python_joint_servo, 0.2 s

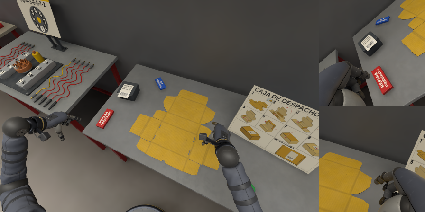R joints 61 35 -50 93 45 -65 57, 675 -132 974, 16 39 -91, 99 -9 14, 72, tips 15 -12 123, 15 105 124, 6 44 74, -10 40 66, -22 39 60. L joints 0 63 42 121 73 -103 12, 393 467 1052, 0 0 -100, -100 0 0, 71, tips 15 12 123, 15 -104 124, 6 -44 74, -10 -40 66, -21 -39 60. Torso joints 653. Base. Camera 315 -111 1702, 46 31 -83, 45 -89 -8
right.servo_j([1.058, 0.618, -0.881, 1.619, 0.781, -1.136, 1.000])
right.gripper.move(0.072)
right.move_thumb(0.015, -0.012, 0.123)
right.move_index(0.015, 0.105, 0.124)
right.move_middle(0.006, 0.044, 0.074)
right.move_ring(-0.010, 0.040, 0.066)
right.move_little(-0.022, 0.039, 0.060)
left.servo_j([0.001, 1.101, 0.739, 2.113, 1.269, -1.790, 0.206])
left.gripper.move(0.071)
left.move_thumb(0.015, 0.012, 0.123)
left.move_index(0.015, -0.104, 0.124)
left.move_middle(0.006, -0.044, 0.074)
left.move_ring(-0.010, -0.040, 0.066)
left.move_little(-0.021, -0.039, 0.060)
torso.move(0.653)
base.move(0.000, 0.000, 0.000)

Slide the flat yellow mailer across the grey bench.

right.servo_j([1.058, 0.620, -0.875, 1.623, 0.781, -1.293, 0.886])
right.move_index(0.015, 0.106, 0.124)
right.move_little(-0.021, 0.039, 0.059)
left.servo_j([-0.002, 1.097, 0.740, 2.115, 1.266, -1.790, 0.204])
left.move_index(0.015, -0.106, 0.124)
left.move_little(-0.021, -0.039, 0.059)
torso.move(0.655)
